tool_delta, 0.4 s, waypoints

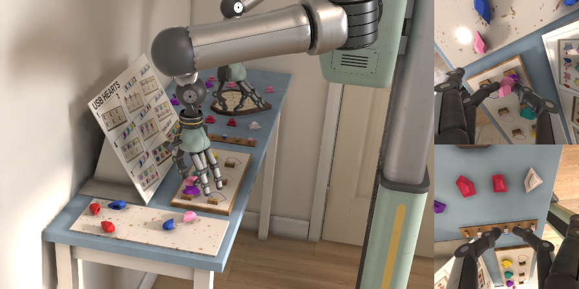R 82 778 1857, 3 99 -15, 97 -7 -22, 18, tips 0 -19 144, 23 102 129, 0 18 146, -23 102 129. L -27 795 1414, 3 100 -4, -73 5 68, 21, tips 0 20 145, 23 -79 145, 0 -18 146, -23 -78 145. Base. Camera 1669, 2 44 90, 100 -5 0

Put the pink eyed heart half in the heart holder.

R500500500500500500501t500500500i500500500m500500500r500500500 L396501507499500518485t500490497i500500500m500517494r500500500 B500500500
